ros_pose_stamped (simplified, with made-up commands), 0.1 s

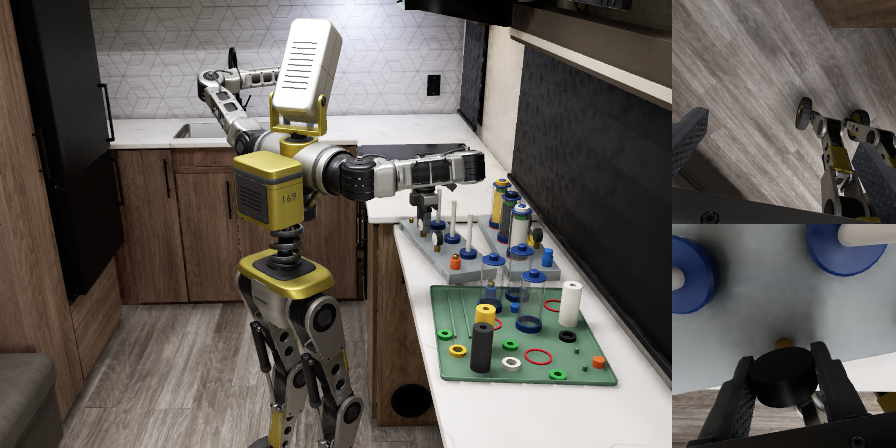R 453 -94 72, 1 1 -100, -47 -88 -1, 41. L 359 395 296, 0 0 -100, 0 -100 0, 110. Base. Camera -1020 -1314 862, 62 69 -38, 74 -67 -1
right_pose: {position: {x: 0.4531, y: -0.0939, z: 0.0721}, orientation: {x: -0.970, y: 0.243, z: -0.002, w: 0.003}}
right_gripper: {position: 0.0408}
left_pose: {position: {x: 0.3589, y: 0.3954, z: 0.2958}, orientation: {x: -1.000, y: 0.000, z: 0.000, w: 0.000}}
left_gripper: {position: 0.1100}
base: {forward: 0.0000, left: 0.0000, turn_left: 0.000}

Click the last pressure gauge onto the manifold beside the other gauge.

right_pose: {position: {x: 0.4530, y: -0.0940, z: 0.0721}, orientation: {x: -0.970, y: 0.243, z: -0.002, w: 0.003}}
right_gripper: {position: 0.0538}
left_pose: {position: {x: 0.3588, y: 0.3954, z: 0.2954}, orientation: {x: -1.000, y: 0.000, z: 0.000, w: 0.000}}
